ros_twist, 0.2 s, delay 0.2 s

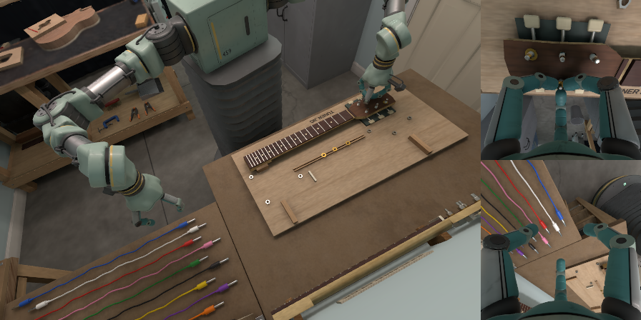R 420 -483 165, 0 0 -100, -36 93 0, 80, tips 0 -48 147, 42 24 147, -42 24 147. L 445 331 53, 0 0 -100, 40 -91 0, 10, tips 0 13 132, 12 -6 132, -11 -6 133. Base. Camera 779 -344 739, -51 17 -84, 55 82 -16

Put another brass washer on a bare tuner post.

right_twist: {linear: {x: 0.000, y: 0.000, z: 0.000}, angular: {x: 0.00, y: 0.00, z: 0.00}}
right_gripper: {position: 0.080}
right_thumb: {thumb_x: 0.000, thumb_y: 0.000, thumb_z: 0.000}
right_index: {index_x: 0.000, index_y: 0.000, index_z: 0.000}
right_middle: {middle_x: 0.000, middle_y: 0.000, middle_z: 0.000}
left_twist: {linear: {x: -0.002, y: 0.002, z: -0.007}, angular: {x: 0.00, y: 0.00, z: 0.00}}
left_gripper: {position: 0.000}
left_thumb: {thumb_x: 0.000, thumb_y: 0.000, thumb_z: 0.000}
left_index: {index_x: 0.000, index_y: 0.000, index_z: 0.000}
left_middle: {middle_x: 0.000, middle_y: 0.000, middle_z: 0.000}
cmd_vel: {linear: {x: 0.000, y: 0.000}, angular: {z: 0.00}}
